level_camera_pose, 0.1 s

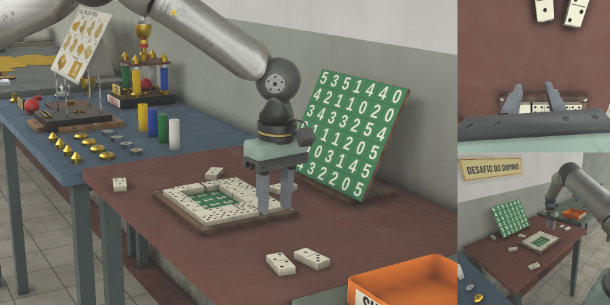R 82 422 1122, -1 100 0, -83 -1 -56, 40. Base. Camera 475, 0 28 96, 100 0 0
R521605531499600500417499444040 B500500500

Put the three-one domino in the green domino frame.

R527606516500600500419500441040
